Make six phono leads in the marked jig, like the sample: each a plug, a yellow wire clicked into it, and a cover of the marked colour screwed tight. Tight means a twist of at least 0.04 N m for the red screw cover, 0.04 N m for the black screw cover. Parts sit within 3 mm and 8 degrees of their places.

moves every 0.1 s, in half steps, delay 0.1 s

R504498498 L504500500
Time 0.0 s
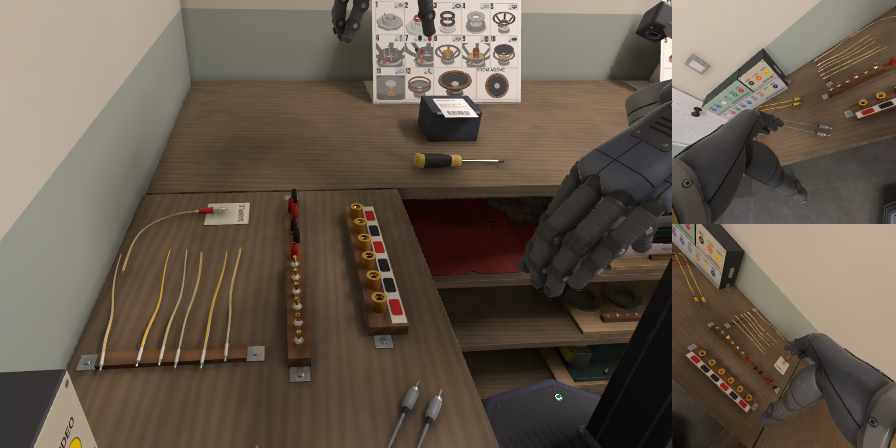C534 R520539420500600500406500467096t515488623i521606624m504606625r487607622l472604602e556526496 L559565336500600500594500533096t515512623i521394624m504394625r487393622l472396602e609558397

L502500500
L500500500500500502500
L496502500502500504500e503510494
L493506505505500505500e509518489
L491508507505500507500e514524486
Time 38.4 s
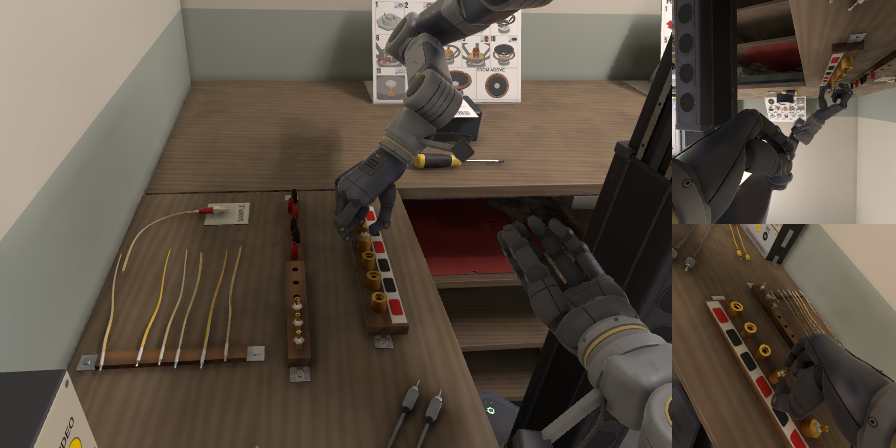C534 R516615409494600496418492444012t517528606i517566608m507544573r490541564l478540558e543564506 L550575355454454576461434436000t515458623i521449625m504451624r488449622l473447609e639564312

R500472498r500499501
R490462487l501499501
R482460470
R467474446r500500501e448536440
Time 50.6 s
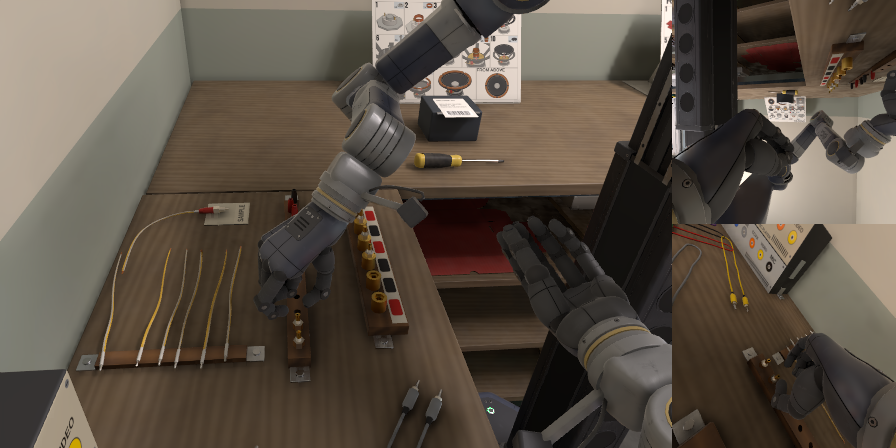C534 R492613365494600496419492442011t517528606i517566608m506543574r490541566l479539560e518577461 L550575355454454576461434436000t515459623i522449626m504451625r488449622l473447609e639564312

R500528504
R502520502
R502512502
hold
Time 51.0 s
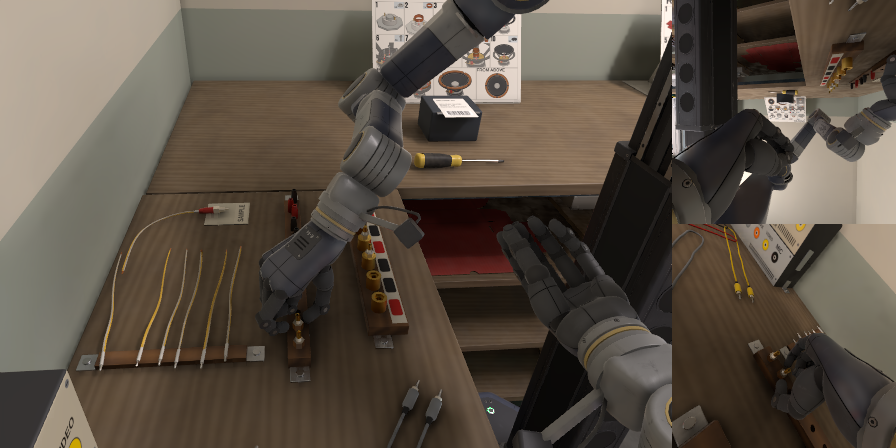C534 R492620365494600496419492441011t517528606i517566608m506543574r490541566l479539560e520579462 L550575355454454576461434436000t515459623i522449626m504451625r488449622l473447609e639564312

hold
Lt501497500i499503499
hold
Rt500503501i500496500
Rt500504501i500495500 Lt501497499
R500500500i501495500 Lt500498499i500503499
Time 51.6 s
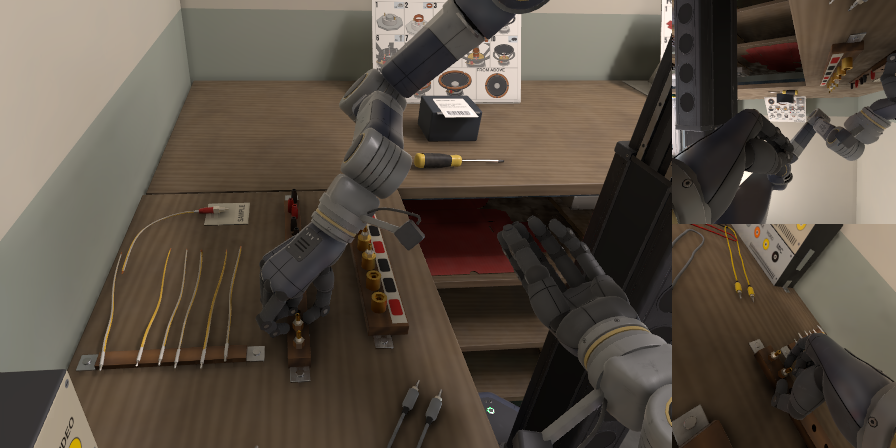C534 R492620365494600496419492441010t517529606i518565608m506543574r490541566l479539560e520579462 L550575355454454576461434436000t515458624i521449626m504450625r488449622l473447609e639564312

Rt501503500i501495500e496496500
Ri501495500
Rt500502500i500495500
Rt500498500i500499499
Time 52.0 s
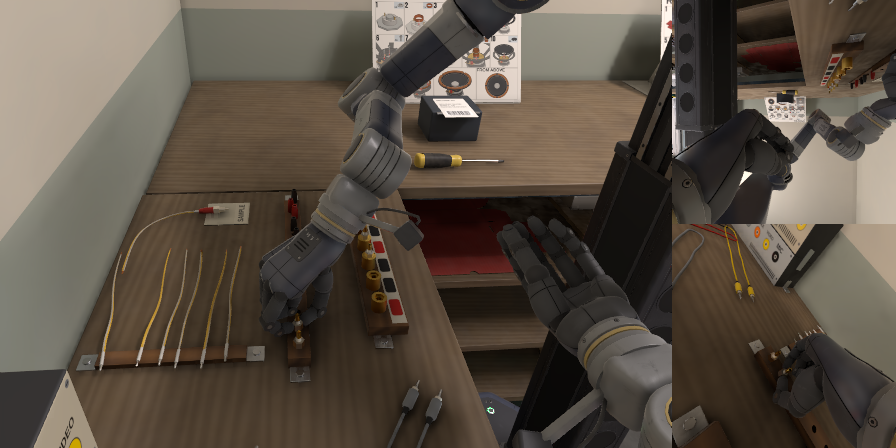C534 R492620365494600496419492441002t517533606i519558608m506543574r490541566l479539560e520579461 L550575355454454576461434436000t515458624i522449626m504450625r488449622l473447609e639564312

R502492502t500501499i500498498m500500499r500500499l500500499
R502484502t501504498i501496497m500500497r500500497l500500497
R502476502t501505498l501500497
R504470503t501505498i501495498m500500497r500500497
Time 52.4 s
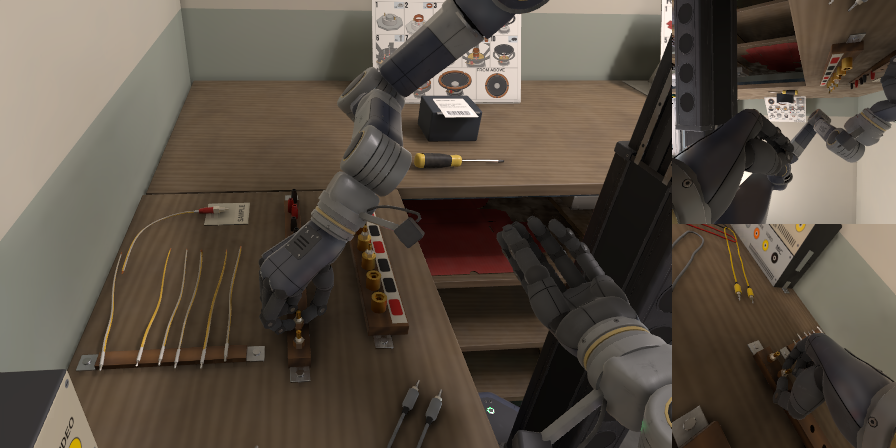C534 R492619365494600496419492441002t518534605i519557607m507543573r490541565l479539558e519578461 L550575355454454576461434436000t515458624i522449626m504450625r488449622l473447609e639564312

R518462512t500505498i501494498m500500497r500500497l501501497
R535458524m500500497e500496516
R554466544m500500497r500500497l500500498e514504532
R566476560m500500497r500501497l500500498e530512547 Lt501497499
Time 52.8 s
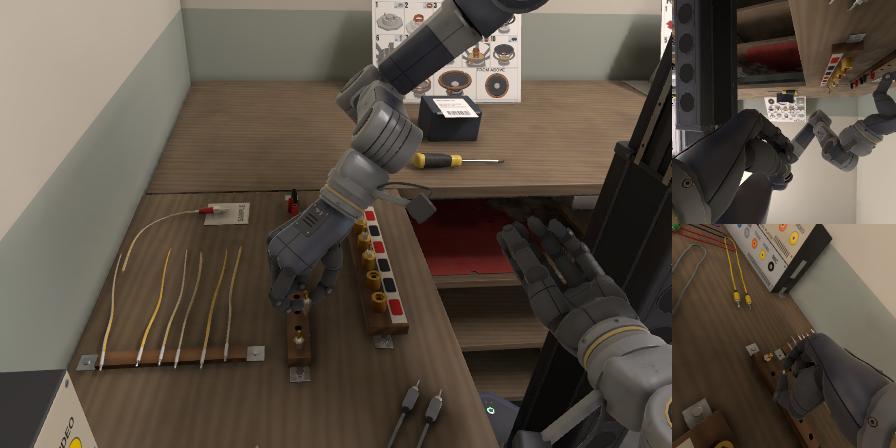C534 R496611367493600496419492441001t518534606i519557608m507543569r490540561l479540555e519578463 L550575355454453576461434436000t515458624i522449626m504450625r488449622l473447609e639564312

R573490565e541514555
R573502565m500500497r500501497l500501498e542508559
R566508556e533500554 Lt500498499
R552510544
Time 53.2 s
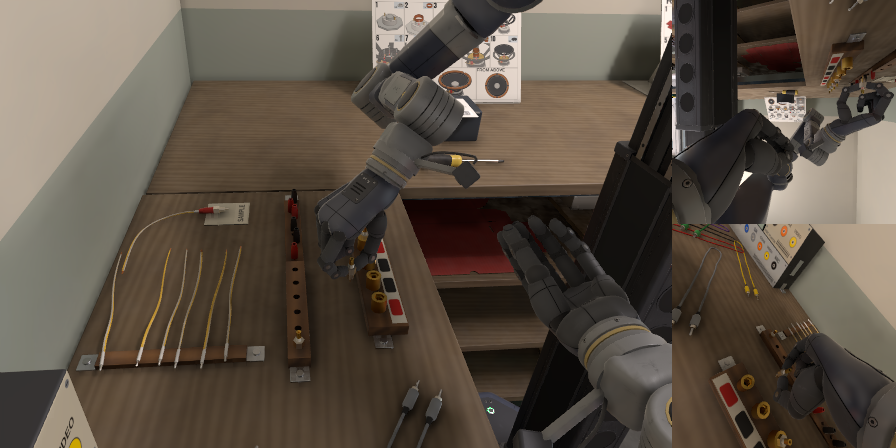C534 R511608381493600495419492441001t518534606i519557608m507544565r490541558l479540552e527580475 L550575355454454576461434436000t515458624i522449626m504450625r488449622l473447609e639564312

R529508525m500501498r499501499l500501499
hold
R502500502
Lt501497500
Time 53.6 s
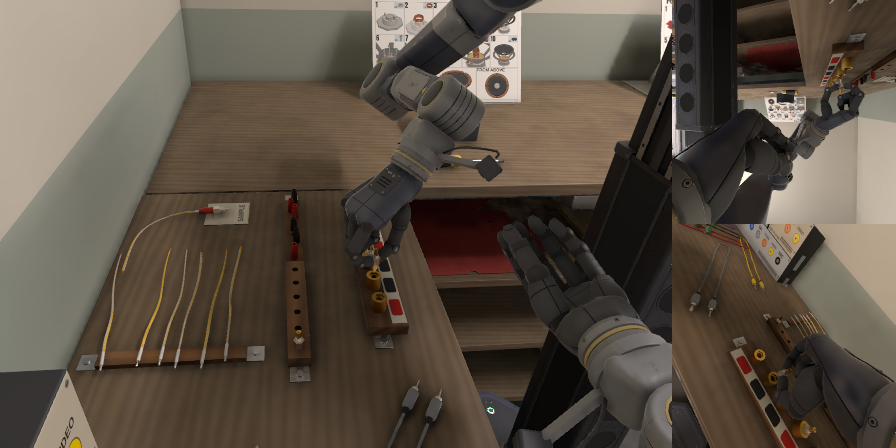C534 R518610387493600495419492442001t518534606i519557608m507544563r490542556l478541551e530579481 L550575355454454576461434436000t515459623i522449626m504450625r488449622l473447609e639564312

hold
hold
R502508500500504500500
R502518500498506500500t500504498r500501499l500501500 Lt500498499
R502518500i501495497
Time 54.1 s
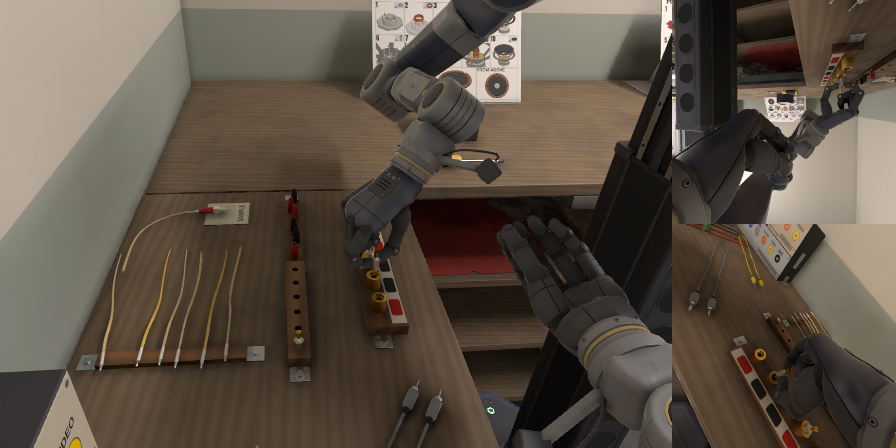C534 R518611386493600496418492443001t518534606i519557608m507545563r490542556l478541551e530579480 L550575355454454576461434436000t515458624i522449626m504450625r488449622l473447609e639564312

R502516502i501495498r500501500
R502510500t500503499
R502504500i500496498
R500502500m500500501
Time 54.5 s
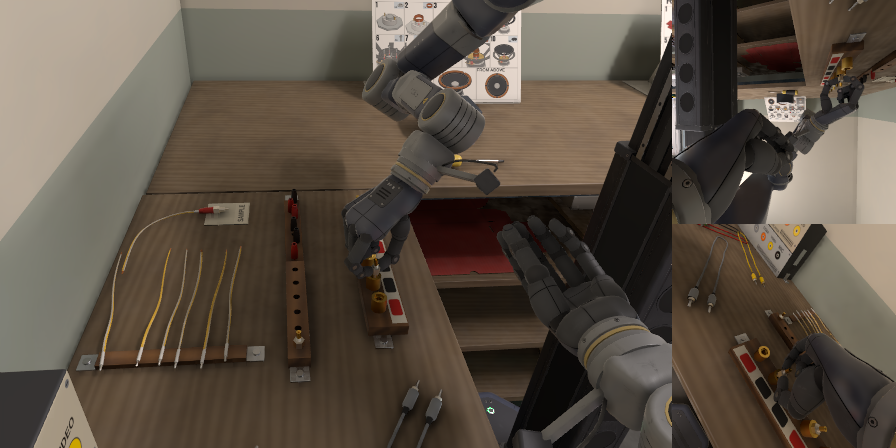C534 R518614386493600495418492444001t517534606i519557608m507545563r490543556l478542551e531580481 L550575355454454576461434436000t515458624i522449626m504450625r488449622l473447609e639564312

R498504500l501499501
R499502504
R501502506
R502502504r500499501
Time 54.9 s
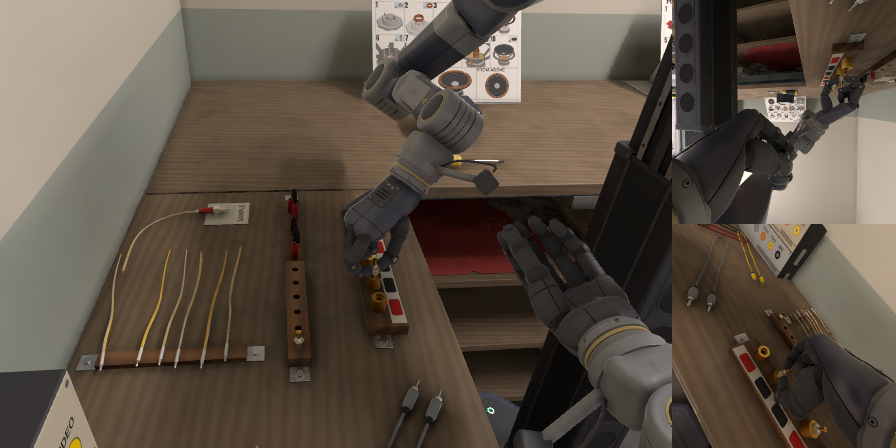C534 R518614387493600495418492444001t517534606i518557608m507545563r490543556l478541552e531579481 L550575355454454576461434436000t515458624i522449626m504450625r488449622l473447609e639564312

R504502501
R504502500m500500501
hold
R502502500
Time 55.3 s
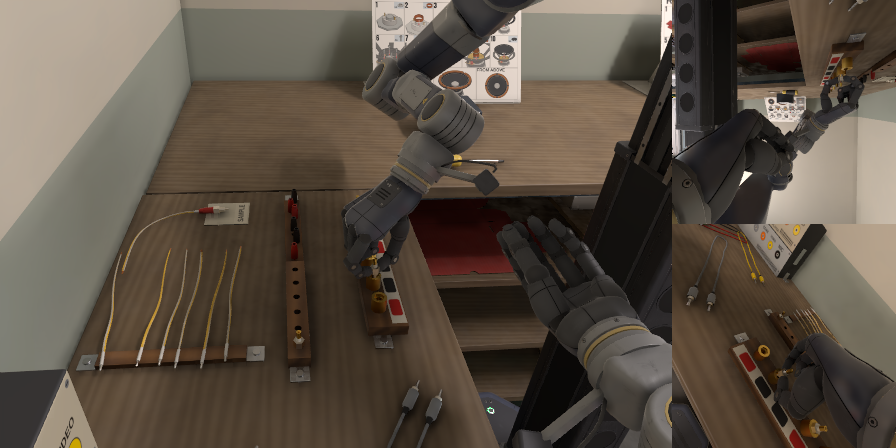C534 R518614387493600495418492444001t517534606i518557608m507544564r490542557l478541552e531579481 L550575355454454576461434436000t515458624i522449626m504450625r488449622l473447609e639564312

hold
hold
R502500500
R502498500
R504498501499500504500
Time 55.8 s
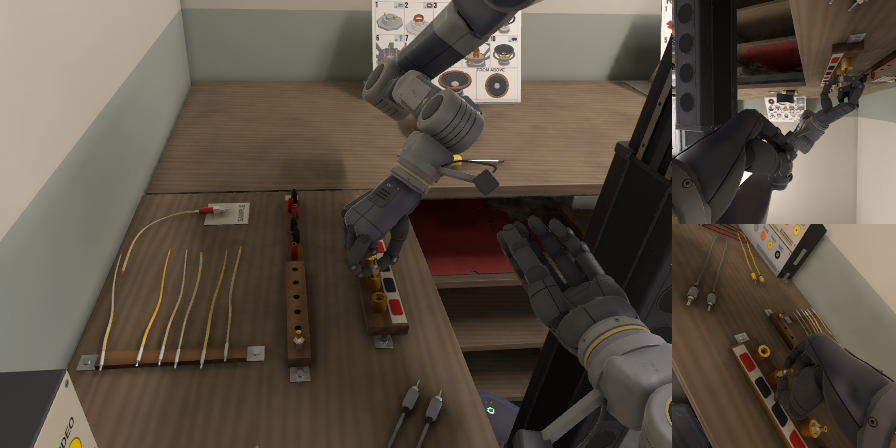C534 R518614387493600495418492444001t517534606i518557608m507545564r490542557l478541552e531579481 L550575355454454576461434436000t515458624i522449626m504450625r488449622l473447609e639564312

R506500503495500507500
R502500504494500499500
R497500504497500488500
R494500499505500489500
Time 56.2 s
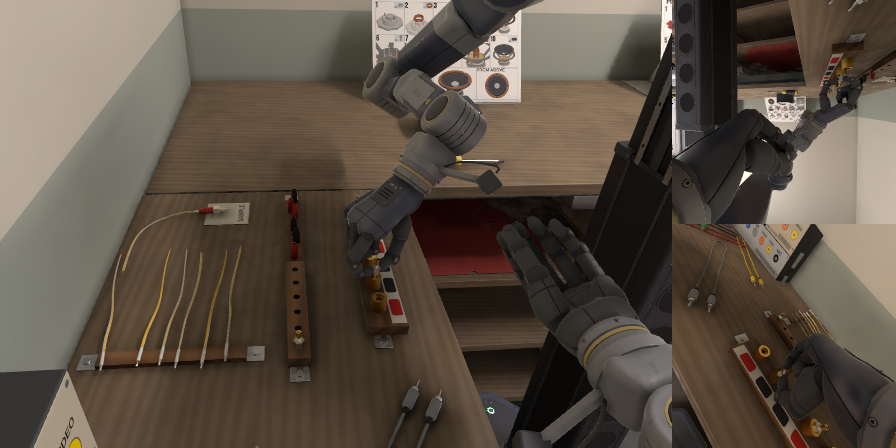C534 R518614387492599492418489444002t517534606i518557608m507545564r490542557l478541552e532579483 L550575355454454576461434436000t515458624i522449626m504450625r488449622l473447609e639564312

R497500494514500496500
R505500493513500506500
R508500497506500513500
R506500503495500511500
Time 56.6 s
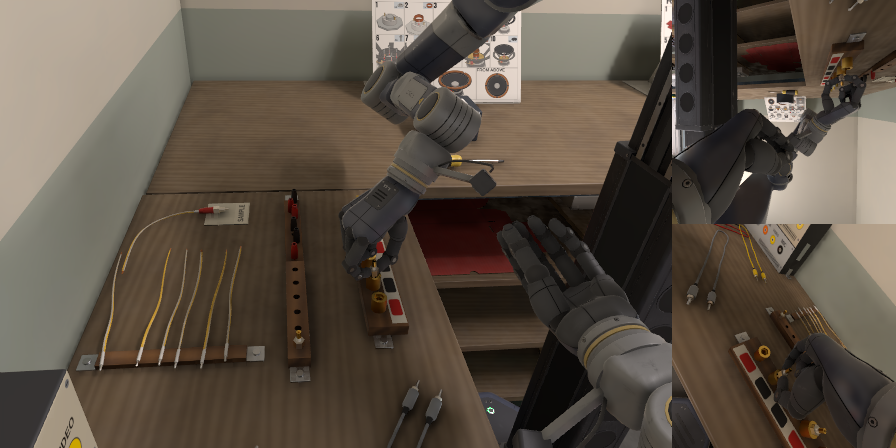C534 R518615386495600499418495444002t517534606i518557608m507545564r490542557l478541552e530580478 L550575355454454576461434436000t515458624i522449626m504450625r488449622l473447609e639564312

R505500507488500503500
R501500506492500497500
R498502502499500494500
hold
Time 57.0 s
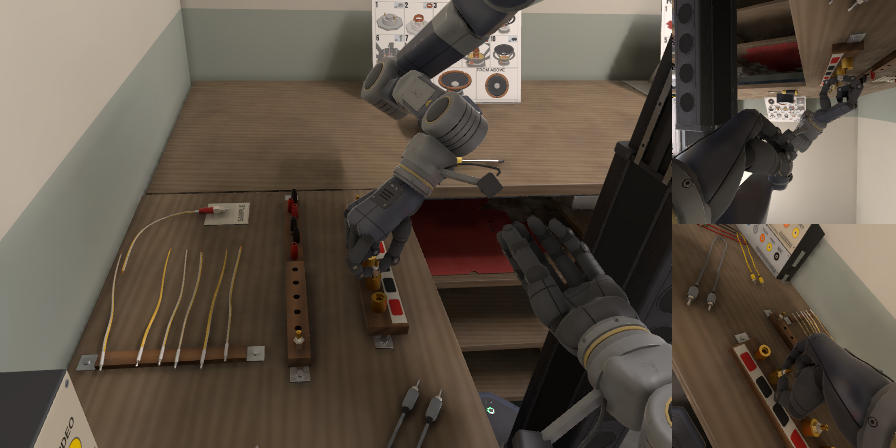C534 R518615387491599494418490444002t517534606i518557608m507545564r490542557l478541552e531579482 L550575355454454576461434436000t515458624i522449626m504450625r488449622l473447609e639564312

R502500500502500498500
R502498500
hold
Rt501502499i501497499
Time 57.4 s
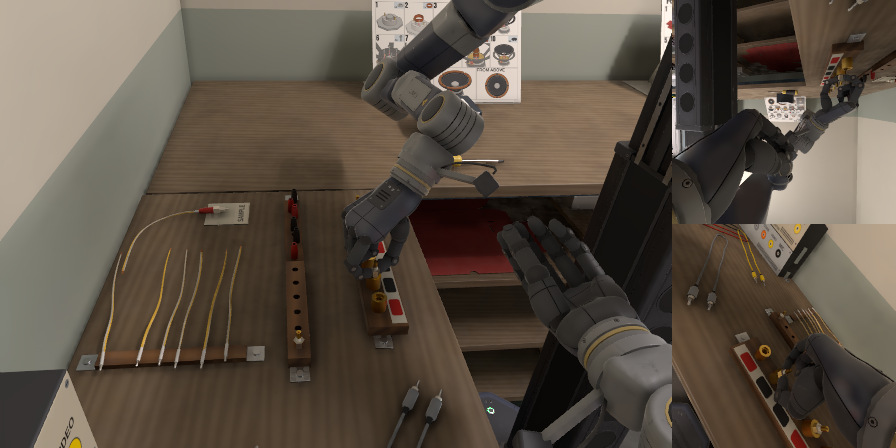C534 R518615386494600495418492444002t517534606i518557608m507545564r490542557l478541552e531579481 L550575355454454576461434436000t515458624i522449626m504450625r488449622l473447609e639564312

Rt500501500i500499500
Rt500499500i500501500
Rt500498500i500502500
Rt500496500i500503499
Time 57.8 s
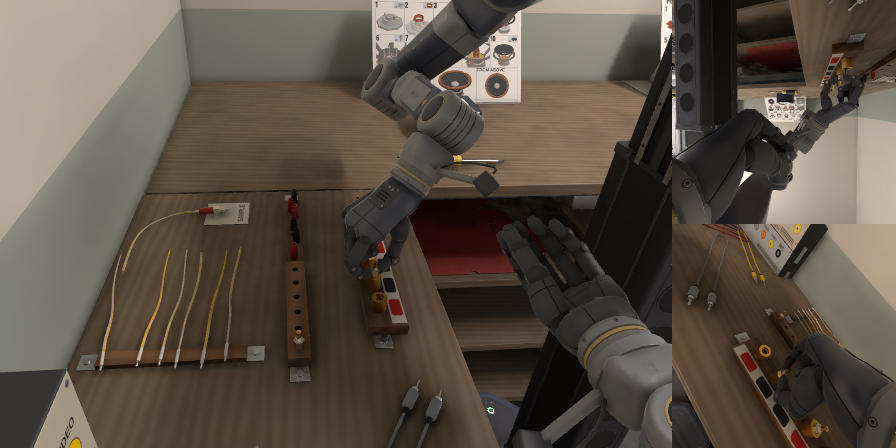C534 R518615386494600495418492444003t517533607i518558609m507545564r490542557l478541552e531579481 L550575355454454576461434436000t515458624i522449626m504450625r488449622l473447609e639564312

Rt500495500i500504500 Lt501497499
Ri499506500m500499504r500499504l500500502
Ri499505500m500499507l500499503 Lt500498499
Rm500499507
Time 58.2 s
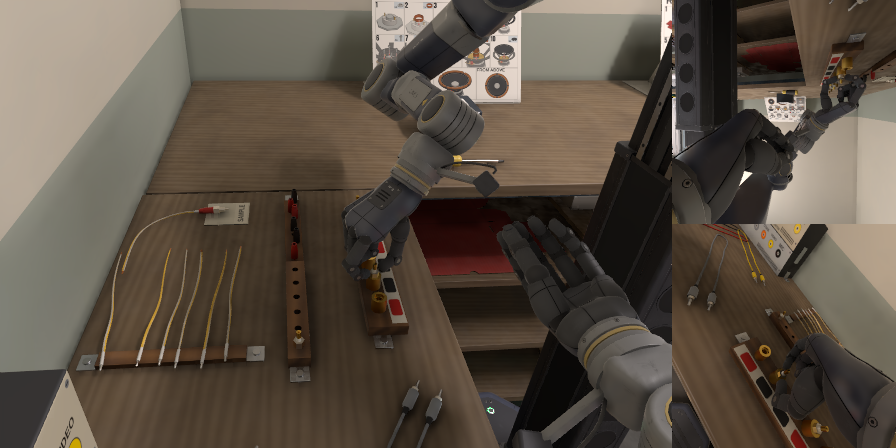C534 R518615386494600495418492444010t517528606i518563608m507544565r490542558l478541552e531579481 L550575355454454576461434436000t515458624i522449626m504450625r488449622l473447609e639564312

Rm500500505r500500502l501497504
Rr500500502l501498503
Rm500500502r500500502l501499503
R500496502r500500502 Lt501497500
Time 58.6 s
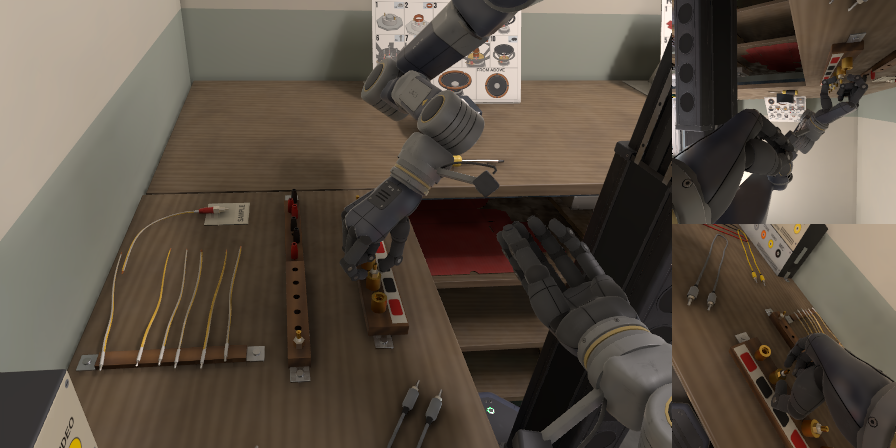C534 R518615386494600495418492444012t517528607i517566608m507543573r490541562l479538557e531579481 L550575355454454576461434436000t515459624i522449626m504450625r488449622l473447609e639564312

R500484502r500500502
R500472500l500501501 Lt501497499
R493464491r500499501
R483462478r500499501 Lt500498499
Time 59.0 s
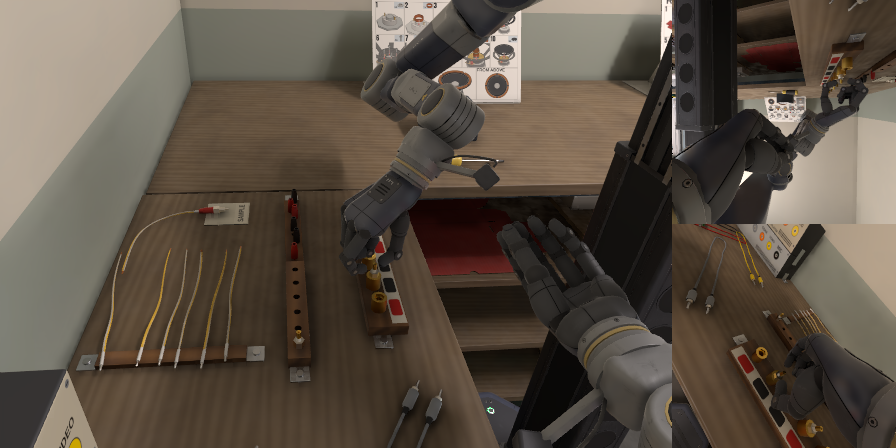C534 R518612386494600495417492444012t517528607i517566608m507543574r490541565l479539559e531580480 L550575355454454576461434436000t515458624i522449626m504450625r488449622l473447609e639564312

R467474460500498500500r500499501l500500501
R453490443e471504443
R443504435500498502500e462494440
R441512431e461490442
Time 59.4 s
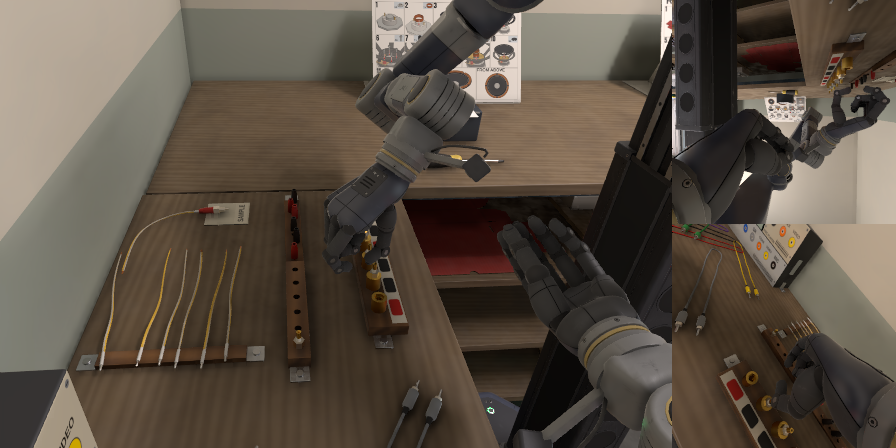C534 R511606378494600496418493443012t517528607i517566608m507543574r490540566l478539560e527582470 L550575355454454576461434436000t515458624i522449626m504450625r488449622l473447609e639564312

R441518433498498502500e465486448
R446518438e470484453
R455516449498498500500e475484463
R467512462e482488470
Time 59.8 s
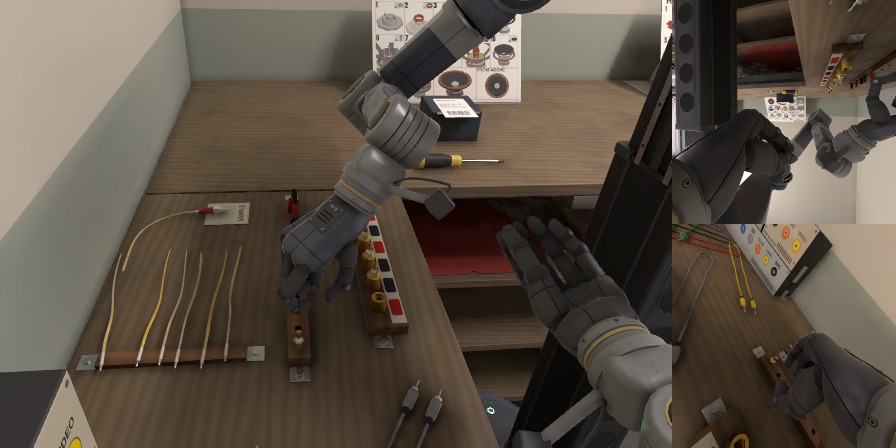C534 R498610363494600496419493442012t517528606i517566608m507543574r490540566l478539560e519579458 L550575355454454576461434436000t515458624i522449626m504450625r488449622l473447609e639564312

R481506480e492494485
Re498498498
hold
hold
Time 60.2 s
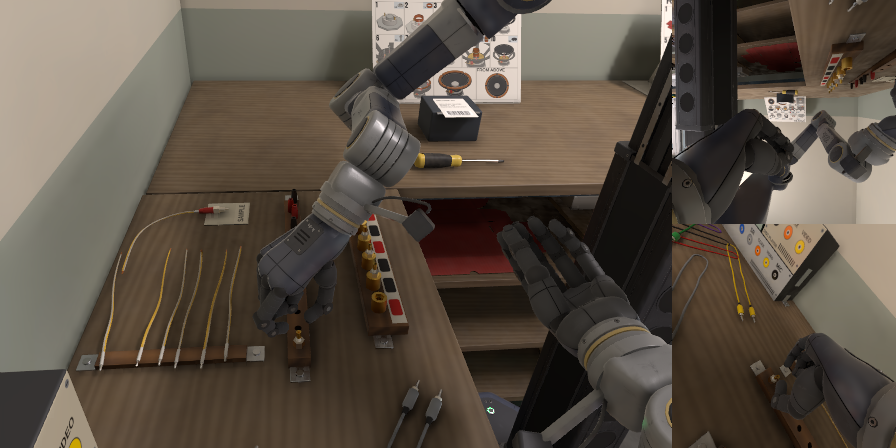C534 R493612357494600496419493442012t517528606i517566608m507543574r490540566l478539560e516577453 L550575355454453576461434436000t515458624i522449626m504450625r488449622l473447609e639564312

hold
hold
R500518502
R502534502
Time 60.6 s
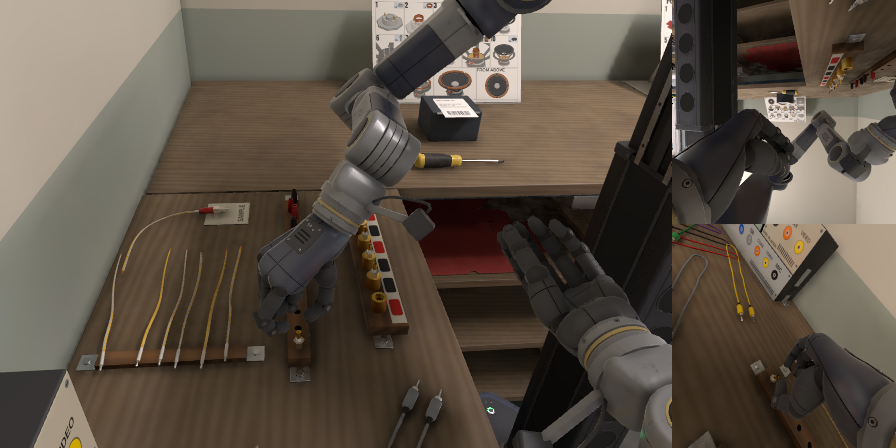C534 R493612357494600495419492442012t517528606i517566608m507543574r490540566l478539560e516577453 L550575355454454576461434436000t515458624i522449626m504450625r488449622l473447609e639564312

R502534502
R502530502
R502520502
R500512502
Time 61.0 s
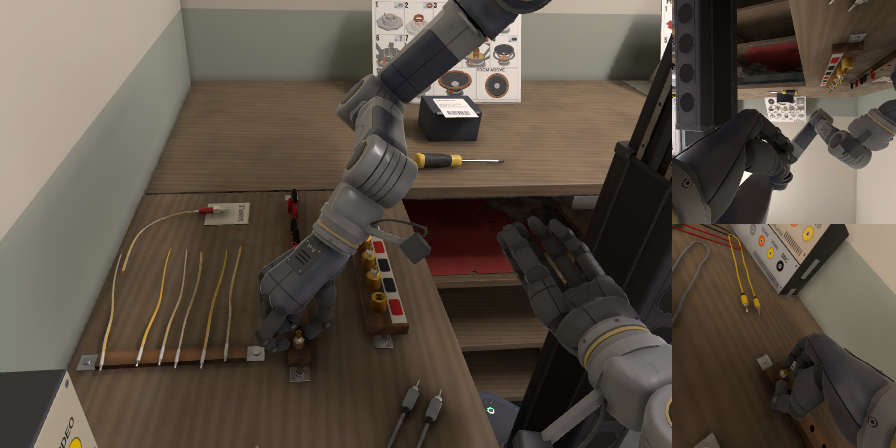C534 R493620357494600496419493442012t517528606i517566608m507543574r490540566l478539560e519579454 L550575355454454576461434436000t515458624i522449626m504450625r488449622l473447609e639564312

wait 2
R500504502t500500501
hold
Rt500504501i500496500
R500502502i500495500
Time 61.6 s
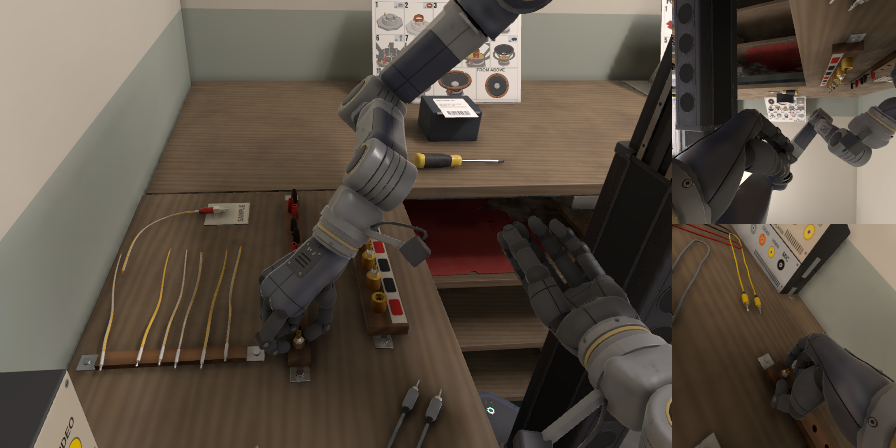C534 R493620357494600495419492442011t517528606i517566608m507543574r490540566l478539560e520580454 L550575355454454576461434436000t515458624i522449626m504450625r488449622l473447609e639564312

Ri501495500
R500502502t501503501i501495500
Ri501495500
Rt500502500i500495500
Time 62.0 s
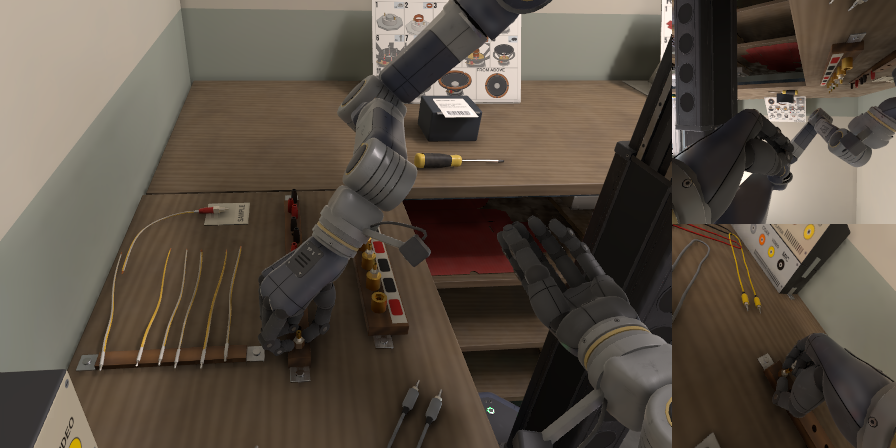C534 R493620357494600495419492442003t517533606i518559608m507543574r490540566l478539560e520580454 L550575355454454576461434436000t515458624i522449626m504450625r488449622l473447609e639564312

R502500502t500499500i500499499
R502494502t500501499i500498498m500500499r500500499l501500499
R502486502t501503498i501496497m500500497r500500497l501500497e492492501 Lt501497499
R502476502t501505497i501495497e488490500
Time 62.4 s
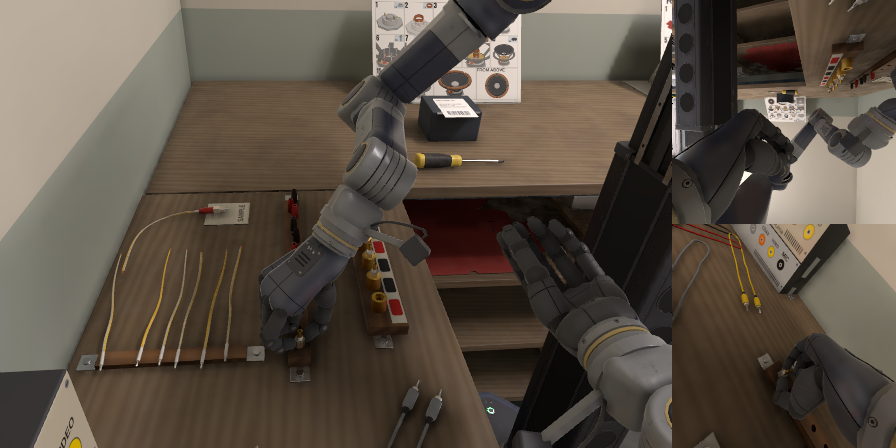C534 R493619357494600496419493442002t517533606i518557608m507543573r490540565l479539559e520580454 L550575355454454576461434436000t515458624i522449626m504450625r488449622l473447609e639564312

R504468503m500500497r500500497l501500497e490492499
R517462510t500505498i501494497m500500497r500500497l501500497e494496503 Lt500498499
R534460518m500500497r500500497e501500510
R553466534m500500497r500500497l500500498e515508520
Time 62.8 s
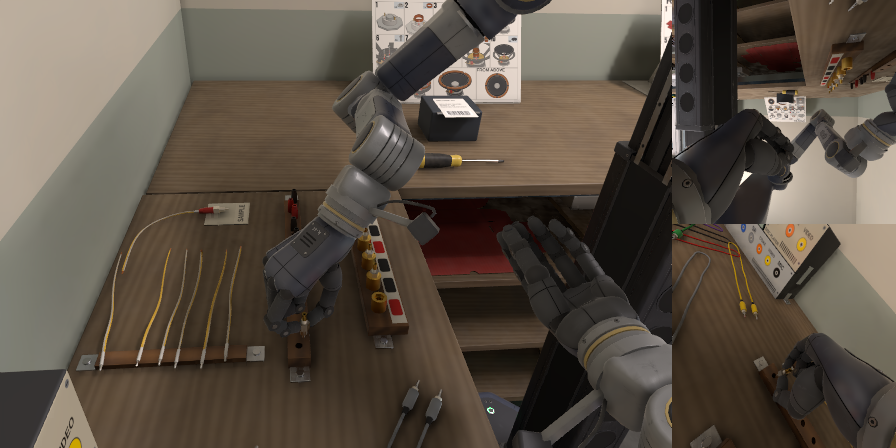C534 R495612359494600495419492442001t518534606i519557607m507543569r490540561l479539555e518578454 L550575355454453576461434436000t515459624i522449626m504450625r488449622l473447609e639564312

R567476550m500500497r500501497l500500498e526518533
R576490557e535522540
R575500555m500500497r500501498l500501498e539522539 Lt501497500
R566508546e535516534
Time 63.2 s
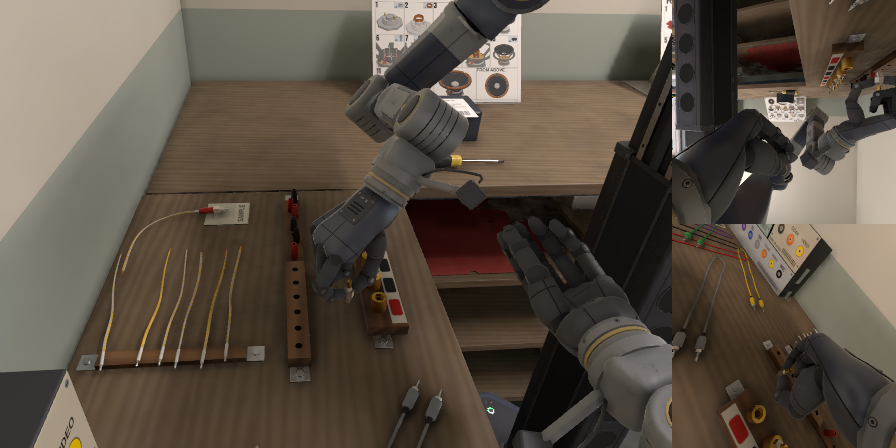C534 R510608369494600495419492442001t518534606i519557607m507543566r490540558l479539553e523581461 L550575355454454576461434436000t515459623i522449626m504450625r488449622l473447609e639564312

R553512534e526510527
R531508518m500501499r499501499l500501499
R511502507 Lt500498499
hold
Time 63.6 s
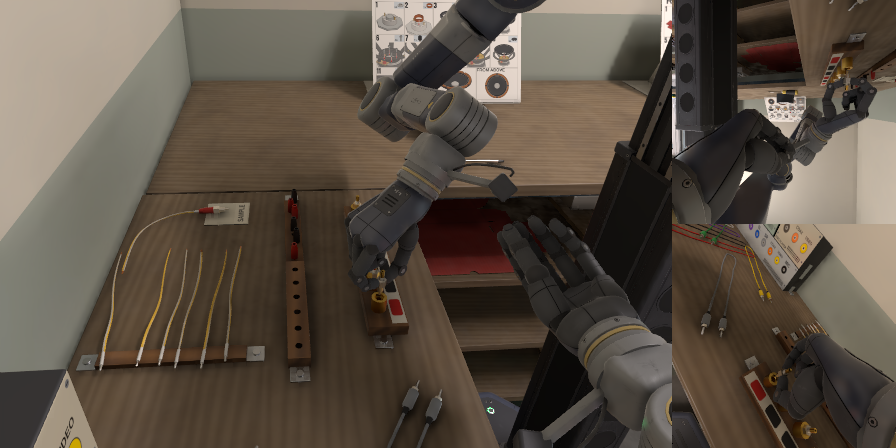C534 R519610375494600495419492442001t518534606i519557607m507544564r490541557l478541551e529584467 L550575355454454576461434436000t515458624i522449626m504450625r488449622l473447609e639564312

Rm500501499r500502499l500501500
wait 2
R502508502500504500500t500504498i501494498
R502516502500506502500t500503498
R502518502i501495498
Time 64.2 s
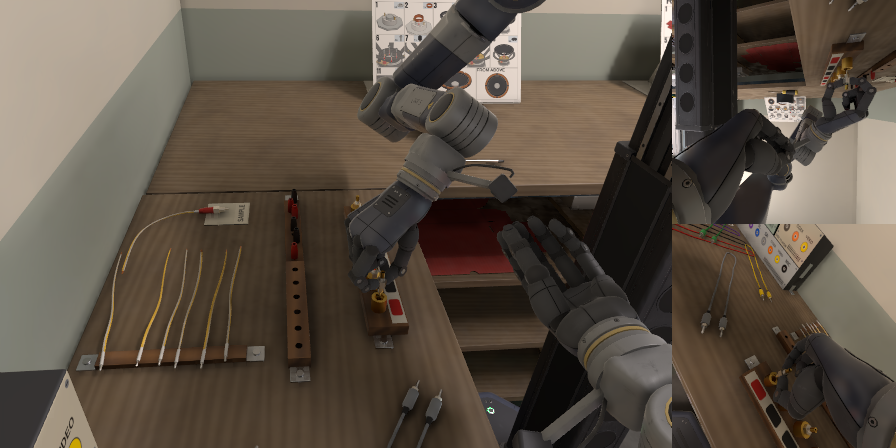C534 R519611375494600496418492443002t518534606i518557608m507545563r490543556l478542551e529584467 L550575355454454576461434436000t515459624i522449626m504450625r488449622l473447609e639564312

R502516502
R502510502t500503499
R502504500m500500501 Lt501497499
R502502500t500502499r500500501
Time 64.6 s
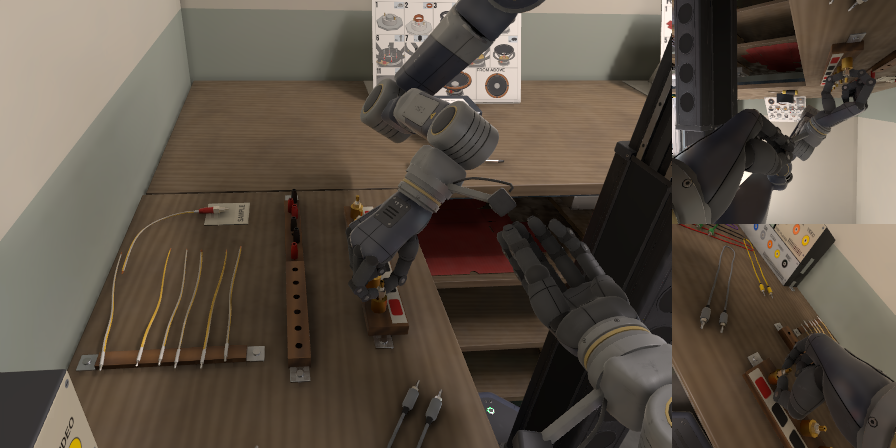C534 R519614375493600496418492444002t518534606i519557608m507545563r490543556l478542551e530585467 L550575355454454576461434436000t515459624i522449626m504450625r488449622l473447609e639564312

R500502500
R498502502 Lt500498499
R500502504i501496498
R502502504
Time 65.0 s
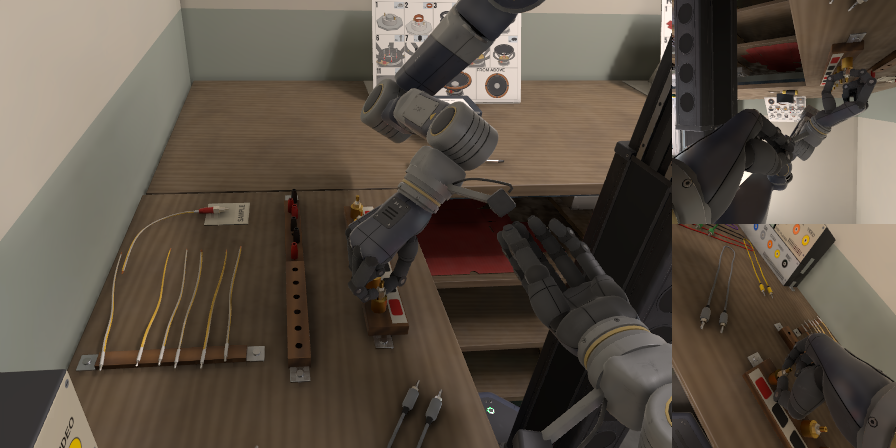C534 R519614375493600496418492444002t518534606i519557608m507545563r490543557l478542551e530585468 L550575355454454576461434436000t515458624i522449626m504450625r488449622l473447609e639564312

R504502503
R504504501l501499501
R502504500 Lt501497500
hold
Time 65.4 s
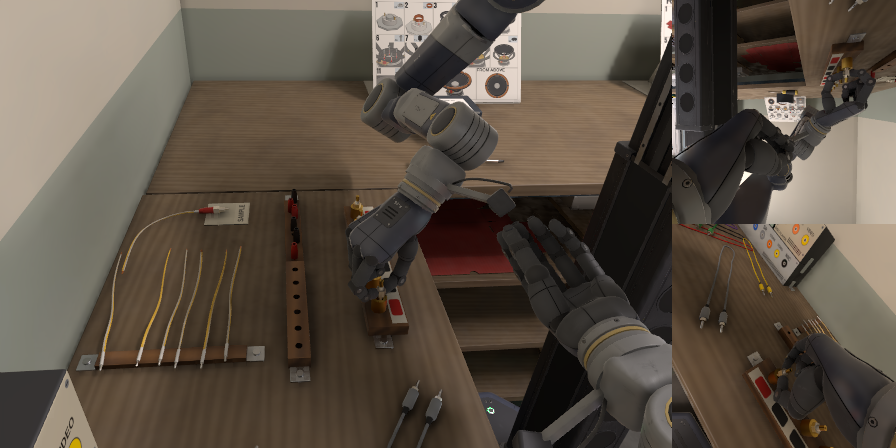C534 R519614375493600496418492444001t518534606i519557608m507545563r490543557l478542552e530585468 L550575355454454576461434436000t515459623i522449626m504450625r488449622l473447609e639564312

hold
Lt501497499
hold
Ri500497499m500500501 Lt500498499
Rt500501500i500499500m500500501 L501500506
Rt500499500i500501500m500500499 L501498510
